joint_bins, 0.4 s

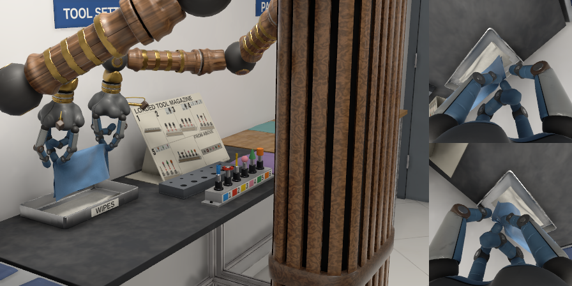R joints 40 61 -89 99 52 -89 -33, 718 -135 186, 19 0 -98, 0 100 0, 0, tips 0 -39 179, 14 0 179, 0 -26 113, -6 0 176. L joints 32 62 -89 96 52 -88 -28, 719 66 187, 19 0 -98, 1 100 0, 0, tips 0 40 179, 9 0 177, 0 26 113, -11 0 178. Torso joints 545. Base. Camera -569 1227 648, 52 -82 -24, -84 -54 0

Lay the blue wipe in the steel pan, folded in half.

119 129 131 107 120 144 120 0 128 128 128 128 128 128 128 128 128 128 128 128 119 130 130 106 121 144 118 0 128 128 128 128 128 128 128 128 128 128 128 128 129 128 128 128
